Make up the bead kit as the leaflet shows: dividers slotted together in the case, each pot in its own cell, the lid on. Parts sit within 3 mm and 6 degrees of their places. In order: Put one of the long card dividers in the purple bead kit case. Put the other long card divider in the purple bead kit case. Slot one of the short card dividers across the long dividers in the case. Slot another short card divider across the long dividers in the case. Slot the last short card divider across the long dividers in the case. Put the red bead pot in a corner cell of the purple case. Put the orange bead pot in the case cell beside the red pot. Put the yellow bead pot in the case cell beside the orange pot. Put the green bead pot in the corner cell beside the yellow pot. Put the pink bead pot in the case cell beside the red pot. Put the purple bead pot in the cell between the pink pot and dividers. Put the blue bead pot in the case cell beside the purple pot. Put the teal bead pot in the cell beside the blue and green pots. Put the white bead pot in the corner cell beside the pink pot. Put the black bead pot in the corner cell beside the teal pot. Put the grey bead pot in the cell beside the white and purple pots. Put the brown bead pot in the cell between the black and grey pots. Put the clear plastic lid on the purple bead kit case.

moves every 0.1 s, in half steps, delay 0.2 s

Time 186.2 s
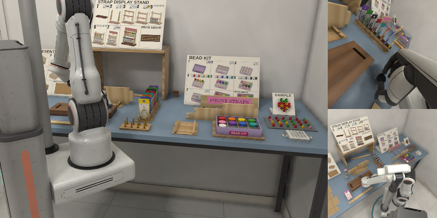C520 R423630577505600500600495507014t524541654i525591656m509561603r486557592l470556583e429503500

R505460499500502500500t500503500m500500495r500500496l501501496
R511444497m500500496r500501496
R527440493501504498500m500501496r500501497l500501497
R556448489501508498500t500504499i500497499r499502498
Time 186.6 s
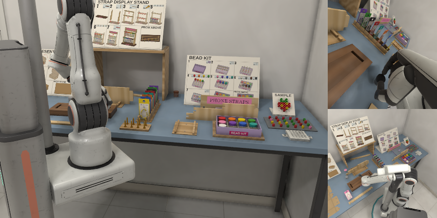C520 R424622577505600500600495507012t524542655i525590657m509561597r486557586l470557577e432502495

R582460484501508498500i500496499m500501498r499502498l500501499
R598470479499508497500m500501498r499502498l500501499
R604478478499510497500t500504498i501496498m500501498r500502498l500501499
R606486479500512496500r500501498
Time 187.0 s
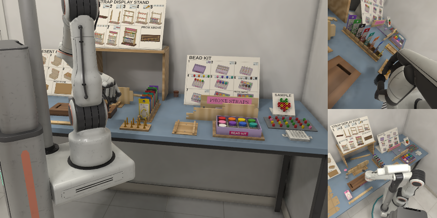C520 R440613574505600500600495501013t524542655i525590657m509563593r486559583l469558575e438502483

R608488478501510494500m500500499
R607488477501510494500
R607490477499510495500
R608492478499510495500
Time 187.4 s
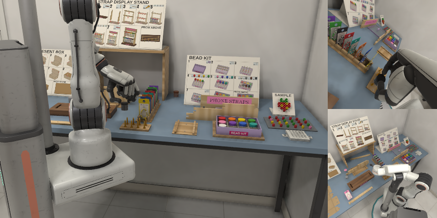C520 R463610569505600500600495494013t524542655i525590657m509563592r486560582l469559575e438503473

R607492480500510493500
R607492477500510493500
R608494478501510494500
R607494477501510494500
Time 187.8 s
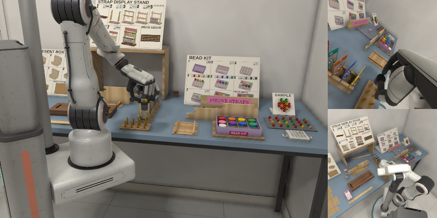C520 R486608565506600499599494487013t524542655i525590657m509563592r486560582l469559575e433503471

R608494478500510493500
R608492478500510493500
R607494477500510493500
R606494479500510493500
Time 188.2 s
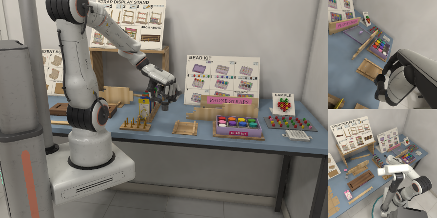C520 R510607560508600499598492480013t524542655i525590657m509563592r486560582l469559575e431503477

R608496478499510495500
R606496479499510495500
R608496478500510493500
R607496480500510493500
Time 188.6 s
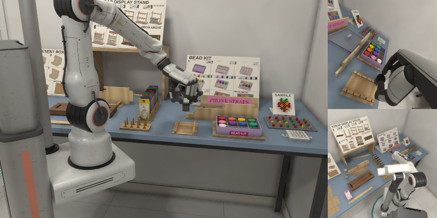C520 R533606555509600498596491473013t524542655i525590657m509563592r486560582l469559575e435502487

R606496479500510496500
R606496479500510496500
R606498479500510493500
R608500478500510493500
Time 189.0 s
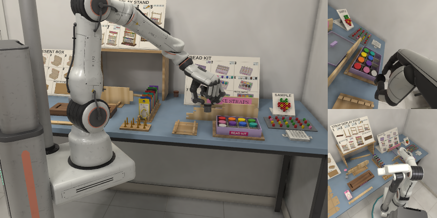C520 R556605551510599497593490466013t524542655i525590657m509563592r486560582l469559575e446503496

R606502479499510495500
R607502480499510495500
R603506480500510496500
R604514478500510496500
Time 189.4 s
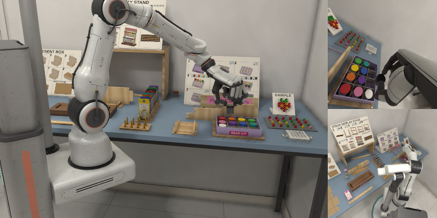C520 R580605546511599496590488459013t524542655i525590657m509563592r486560582l469559575e460507504

R595526482499510495500
R571538486499508495500
R545544492
R519546495500502496500
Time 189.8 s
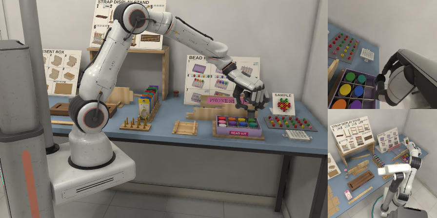C520 R599611542512599494587487453013t524542655i525590657m509563592r486560582l469559575e476514510

R503534499
R497516501
Rt501504499
Rt501503500i500497499m500500502r500500501l501499501
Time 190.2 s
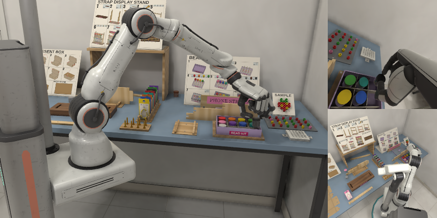C520 R602618542513599494587486452013t524542655i525590657m509563592r486560582l469559575e479517511

Rm500500503r500499502l501499502
Rt500503499m500499503r500499503
Rm500499502l500499502
R497498498
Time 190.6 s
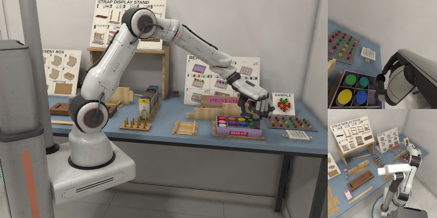C520 R602618542514599494587485452013t525542655i525589657m509563595r486559584l470558576e479516511

hold
hold
hold
R498498499504502498500
R497500498507502497500
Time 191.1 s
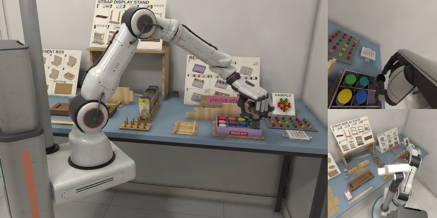C520 R602618542514599494587485452013t525542655i525589657m509562595r486559585l469557577e479516511

R497502498509504496500
R497504498512504495500
R495512497509502496500
R497518498507502497500
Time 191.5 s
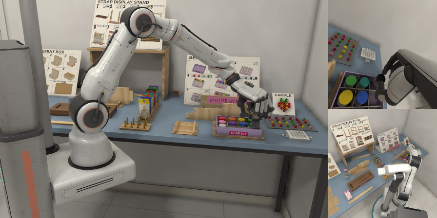C520 R601619542516599500585486449013t525542655i525589657m509562595r486559585l469557577e478515510

R498524499
R498524499
R499526497
R498522499
